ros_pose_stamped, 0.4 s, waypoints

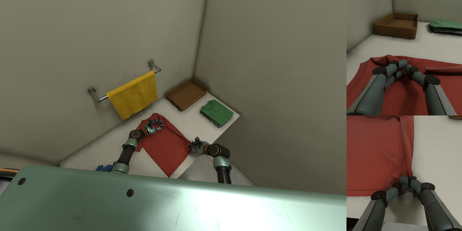R 382 -96 31, 36 47 -81, 80 -60 1, 0, tips 0 -1 145, 12 -2 146, -12 9 148. L 535 137 39, 73 -51 -45, -57 -82 0, 0, tips 0 7 147, 12 -2 147, -12 -6 148. Base. Head 5 57. Camera 121 7 790, 54 5 -84, 9 -100 0
right_pose: {position: {x: 0.3818, y: -0.0957, z: 0.0315}, orientation: {x: -0.850, y: -0.424, z: -0.281, w: 0.136}}
right_gripper: {position: 0.0000}
right_thumb: {thumb_x: 0.0000, thumb_y: -0.0011, thumb_z: 0.1451}
right_index: {index_x: 0.0115, index_y: -0.0015, index_z: 0.1460}
right_middle: {middle_x: -0.0115, middle_y: 0.0094, middle_z: 0.1482}
left_pose: {position: {x: 0.5353, y: 0.1372, z: 0.0387}, orientation: {x: 0.811, y: -0.256, z: 0.502, w: 0.157}}
left_gripper: {position: 0.0000}
left_thumb: {thumb_x: 0.0000, thumb_y: 0.0068, thumb_z: 0.1465}
left_index: {index_x: 0.0115, index_y: -0.0018, index_z: 0.1474}
left_middle: {middle_x: -0.0115, middle_y: -0.0064, middle_z: 0.1475}
base: {forward: 0.0000, left: 0.0000, turn_left: 0.000}
head: {pan: 0.087, tilt: 0.995}

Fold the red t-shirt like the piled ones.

right_pose: {position: {x: 0.3810, y: -0.0945, z: 0.0294}, orientation: {x: -0.852, y: -0.419, z: -0.282, w: 0.138}}
right_thumb: {thumb_x: 0.0000, thumb_y: 0.0123, thumb_z: 0.1378}
right_index: {index_x: 0.0115, index_y: -0.0102, index_z: 0.1411}
right_middle: {middle_x: -0.0115, middle_y: -0.0069, middle_z: 0.1409}
left_pose: {position: {x: 0.5320, y: 0.1402, z: 0.0349}, orientation: {x: 0.810, y: -0.248, z: 0.508, w: 0.155}}
left_thumb: {thumb_x: 0.0000, thumb_y: -0.0102, thumb_z: 0.1383}
left_index: {index_x: 0.0115, index_y: 0.0113, index_z: 0.1412}
left_middle: {middle_x: -0.0115, middle_y: 0.0068, middle_z: 0.1414}
base: {forward: -0.0002, left: -0.0001, turn_left: 0.000}
